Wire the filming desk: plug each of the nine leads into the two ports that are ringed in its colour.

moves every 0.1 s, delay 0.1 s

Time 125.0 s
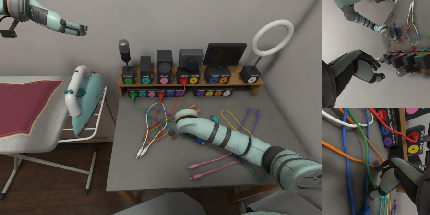C552 R545649348544590500499500600036t513507595i513574596m505536562e593607289 L445555369545553571416500554020t513477605i518445605m504444605e408550283 E481546

R500493499t500496500i500503500m500500501
R500487499i500499500
R500481499i500497500
R500480499
R500485499
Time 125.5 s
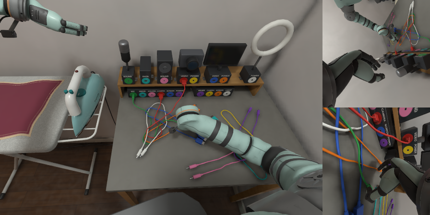C552 R545642348543590500499500600038t513505595i512574596m505536562e592608288 L445555369545553571416500554020t513477605i518445605m504444605e408550283 E481546

R500490499
hold
hold
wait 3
R499499500
hold
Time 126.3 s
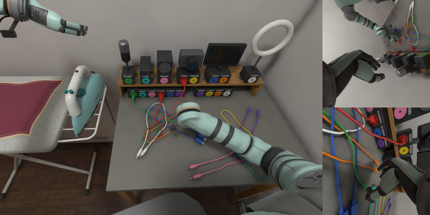C552 R545640348544590500499500600038t513505595i512574596m505536562e592608288 L445555369545553571416500554020t513477605i518445605m504444605e408550283 E481546

hold
hold
R501497497501497501500t500505496i501494496
R502495495501492502500t500511495i501488496e516488503
R503493494502486503500t501512496i501488497e527480504
R503492492502481504500t501511498i501491499e535472502
